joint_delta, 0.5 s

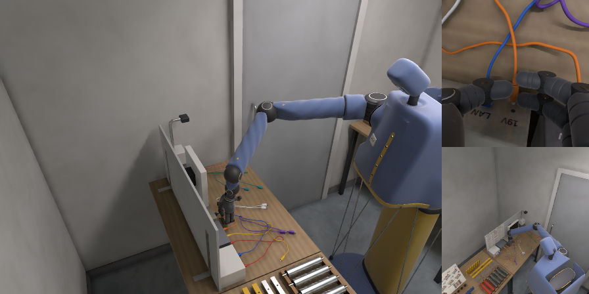R joints 87 14 -113 75 -70 -11 39, 907 -68 41, 19 -16 -97, -36 91 -22, 3, tips 0 -14 159, 15 9 160, -15 12 159. Torso joints 795. Base. Camera 974 1208 1389, -4 -83 -56, -100 7 -3

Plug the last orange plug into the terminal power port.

R500501500499501500498497t500517488i500487492m500485491 B500500500
